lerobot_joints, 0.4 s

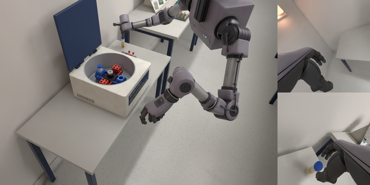R joints 1 45 68 9 -78 98, 331 -725 131, 0 0 -100, -26 -97 0, 48, tips 15 15 124, 23 78 126, 5 78 125, -11 40 66, -27 38 59. L joints 19 40 122 38 -98 20, 504 400 401, 0 1 -100, -100 0 0, 62, tips 15 -8 125, 24 -85 125, 5 -85 126, -11 -40 66, -27 -38 59. Torso joints 527. Base. Camera 785 957 1183, -25 -66 -71, -95 31 4
{"right_j1.pos": 0.7, "right_j2.pos": 45.2, "right_j3.pos": 67.8, "right_j4.pos": 9.2, "right_j5.pos": -77.8, "right_j6.pos": 98.2, "right_grip.pos": 50, "right_thumb_x.pos": 14.7, "right_thumb_y.pos": 14.9, "right_thumb_z.pos": 124.2, "right_index_x.pos": 23.3, "right_index_y.pos": 78.3, "right_index_z.pos": 125.7, "right_middle_x.pos": 5.0, "right_middle_y.pos": 77.7, "right_middle_z.pos": 124.9, "right_ring_x.pos": -11.3, "right_ring_y.pos": 39.9, "right_ring_z.pos": 65.6, "right_little_x.pos": -27.0, "right_little_y.pos": 37.6, "right_little_z.pos": 59.1, "left_j1.pos": 19.2, "left_j2.pos": 39.9, "left_j3.pos": 122.2, "left_j4.pos": 37.7, "left_j5.pos": -97.6, "left_j6.pos": 19.9, "left_grip.pos": 64, "left_thumb_x.pos": 15.4, "left_thumb_y.pos": -8.4, "left_thumb_z.pos": 124.7, "left_index_x.pos": 23.9, "left_index_y.pos": -84.9, "left_index_z.pos": 125.5, "left_middle_x.pos": 5.0, "left_middle_y.pos": -85.0, "left_middle_z.pos": 125.6, "left_ring_x.pos": -11.3, "left_ring_y.pos": -39.8, "left_ring_z.pos": 66.2, "left_little_x.pos": -27.0, "left_little_y.pos": -37.6, "left_little_z.pos": 59.3, "t1.pos": 527.3, "forward.pos": 0.0, "left.pos": 0.0, "turn_left.pos": 0.0}

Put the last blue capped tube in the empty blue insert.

{"right_j1.pos": 1.8, "right_j2.pos": 43.5, "right_j3.pos": 64.4, "right_j4.pos": 7.4, "right_j5.pos": -74.7, "right_j6.pos": 97.6, "right_grip.pos": 39, "right_thumb_x.pos": 14.7, "right_thumb_y.pos": 19.9, "right_thumb_z.pos": 124.2, "right_index_x.pos": 22.3, "right_index_y.pos": 72.3, "right_index_z.pos": 124.7, "right_middle_x.pos": 5.0, "right_middle_y.pos": 73.7, "right_middle_z.pos": 124.9, "right_ring_x.pos": -11.5, "right_ring_y.pos": 40.1, "right_ring_z.pos": 65.2, "right_little_x.pos": -27.1, "right_little_y.pos": 37.6, "right_little_z.pos": 59.2, "left_j1.pos": 19.2, "left_j2.pos": 40.0, "left_j3.pos": 122.2, "left_j4.pos": 37.7, "left_j5.pos": -97.5, "left_j6.pos": 20.0, "left_grip.pos": 64, "left_thumb_x.pos": 15.4, "left_thumb_y.pos": -8.3, "left_thumb_z.pos": 124.7, "left_index_x.pos": 24.2, "left_index_y.pos": -85.2, "left_index_z.pos": 125.5, "left_middle_x.pos": 5.0, "left_middle_y.pos": -85.1, "left_middle_z.pos": 125.7, "left_ring_x.pos": -11.5, "left_ring_y.pos": -39.8, "left_ring_z.pos": 65.5, "left_little_x.pos": -27.3, "left_little_y.pos": -37.7, "left_little_z.pos": 59.0, "t1.pos": 527.3, "forward.pos": 0.0, "left.pos": 0.0, "turn_left.pos": 0.0}
